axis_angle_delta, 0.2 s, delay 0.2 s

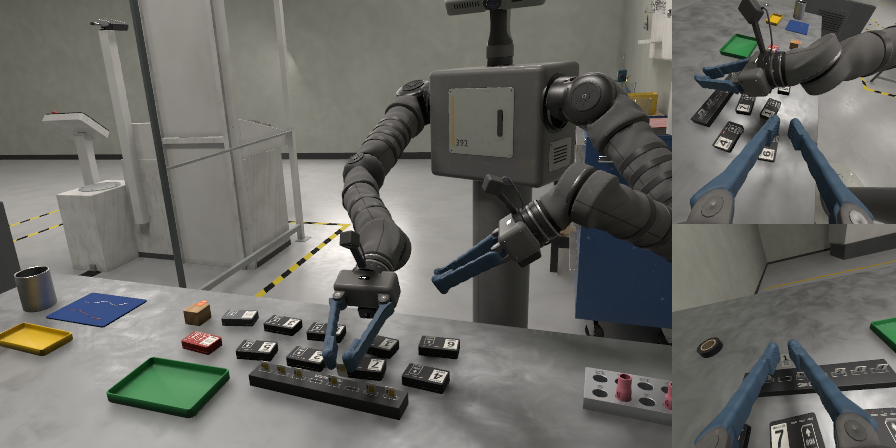R 783 221 76, 84 42 -35, 44 -90 -3, 13. L 556 232 123, 43 -70 -57, -85 -52 0, 14. Camera 1209 731 475, -62 -73 -29, -74 67 -7

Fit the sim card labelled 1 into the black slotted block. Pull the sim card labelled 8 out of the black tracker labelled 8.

right position: -0.5 0.7 -0.7; rotation: -0.61 0.61 -0.51 5.8; gripper: 0.7
left position: 0.0 0.0 0.0; rotation: -0.88 -0.36 -0.31 0.1
